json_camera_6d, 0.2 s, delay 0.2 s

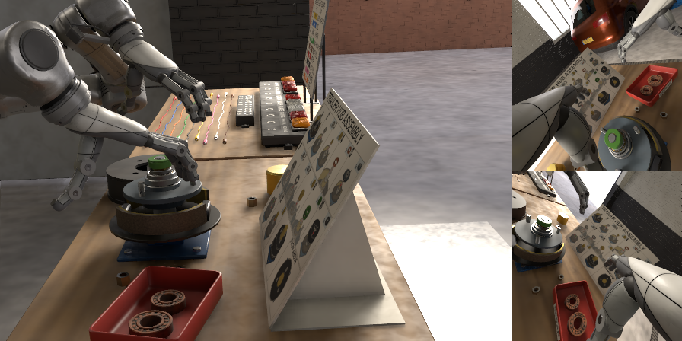R -181 38 879, 5 95 29, 87 -18 46, 104, tips 6 -39 115, 25 142 112, 6 142 112, -12 143 109. L -177 -85 1137, 4 95 30, -86 -11 49, 104, tips 6 39 115, 25 -142 112, 7 -142 113, -12 -142 109. Base. Camera 487, -4 -95 -30
{"right": {"position": [-0.181, 0.038, 0.879], "rotation": [-0.492, -0.235, 0.838, 0.869, -0.184, 0.459], "gripper": 0.104, "thumb": [0.006, -0.039, 0.115], "index": [0.025, 0.142, 0.112], "middle": [0.006, 0.142, 0.112], "ring": [-0.012, 0.143, 0.109]}, "left": {"position": [-0.177, -0.085, 1.137], "rotation": [-0.501, 0.278, -0.820, -0.865, -0.113, 0.490], "gripper": 0.104, "thumb": [0.006, 0.039, 0.115], "index": [0.025, -0.142, 0.112], "middle": [0.007, -0.142, 0.113], "ring": [-0.012, -0.142, 0.109]}, "base": [0.000, 0.000, 0.000]}

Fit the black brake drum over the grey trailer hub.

{"right": {"position": [-0.185, 0.034, 0.906], "rotation": [-0.481, -0.258, 0.838, 0.876, -0.188, 0.445], "gripper": 0.104, "thumb": [0.007, -0.032, 0.121], "index": [0.025, 0.134, 0.119], "middle": [0.006, 0.135, 0.120], "ring": [-0.012, 0.135, 0.116]}, "left": {"position": [-0.182, -0.083, 1.165], "rotation": [-0.486, 0.262, -0.834, -0.873, -0.102, 0.477], "gripper": 0.104, "thumb": [0.007, 0.033, 0.120], "index": [0.025, -0.134, 0.120], "middle": [0.007, -0.134, 0.120], "ring": [-0.012, -0.134, 0.117]}, "base": [0.000, 0.000, 0.000]}
